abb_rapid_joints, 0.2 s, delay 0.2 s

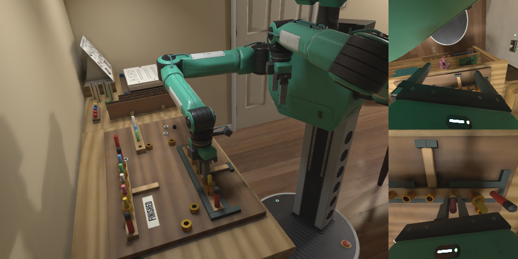R joints 93 30 -100 103 -90 81 -96, 559 -93 85, 0 0 -100, 19 98 0, 20. L joints 113 7 -76 129 119 -88 82, 247 -37 294, -1 0 -100, 67 74 -1, 110. Torso joints 623. Base. Camera 1006 484 678, -51 -70 -50, -78 62 -8
T_ROB_R: MoveAbsJ [92.5,30.2,-100.3,103.1,-90.4,80.8,-96.1], vmax, fine, tool0;
T_ROB_R: g_MoveTo 20.2;
T_ROB_L: MoveAbsJ [113.2,7.3,-75.9,128.6,118.5,-87.9,81.8], vmax, fine, tool0;
T_ROB_L: g_MoveTo 110.0;
Set_torso [623.5];
Set_base [0.0,0.0,0.0];

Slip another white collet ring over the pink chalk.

T_ROB_R: MoveAbsJ [92.4,30.2,-100.3,103.0,-90.5,80.7,-96.1], vmax, fine, tool0;
T_ROB_R: g_MoveTo 30.1;
Set_base [0.0,-0.1,0.0];
